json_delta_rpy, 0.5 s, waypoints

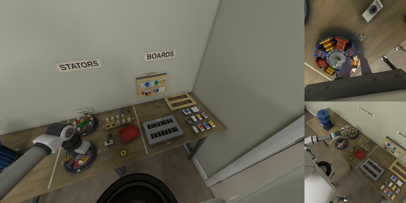R 565 233 58, 0 0 -100, -50 -86 0, 24. Base. Camera 249 -26 640, 69 -23 -68, -32 -95 0

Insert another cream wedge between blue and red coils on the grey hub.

{"arm": {"position": {"x": 12.5, "y": -12.1, "z": 35.0}, "rotation": {"roll": 0.0, "pitch": -0.1, "yaw": -4.0}, "grip": 0.22}}
